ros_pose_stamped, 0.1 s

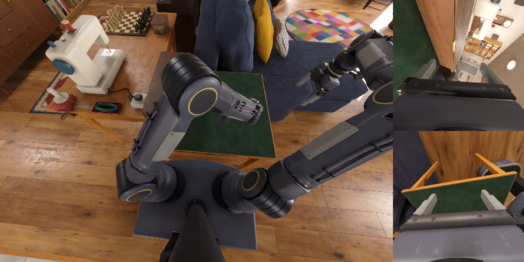R 505 -442 182, 1 21 -98, -100 7 0, 110. L 449 6 186, 57 77 -28, -1 35 93, 110. Base. Head 6 64. Camera 34 4 656, 43 5 -90, 10 -99 0
right_pose: {position: {x: 0.5046, y: -0.4420, z: 0.1821}, orientation: {x: -0.677, y: 0.729, z: 0.071, w: 0.076}}
right_gripper: {position: 0.1100}
left_pose: {position: {x: 0.4491, y: 0.0059, z: 0.1864}, orientation: {x: 0.165, y: 0.784, z: 0.543, w: 0.251}}
left_gripper: {position: 0.1097}
base: {forward: 0.0000, left: 0.0000, turn_left: 0.000}
head: {pan: 0.101, tilt: 1.122}

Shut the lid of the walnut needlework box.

right_pose: {position: {x: 0.5046, y: -0.4422, z: 0.1822}, orientation: {x: -0.677, y: 0.729, z: 0.070, w: 0.076}}
left_pose: {position: {x: 0.4373, y: -0.0061, z: 0.2031}, orientation: {x: 0.160, y: 0.808, z: 0.501, w: 0.264}}
left_gripper: {position: 0.1100}
base: {forward: 0.0001, left: 0.0000, turn_left: 0.000}
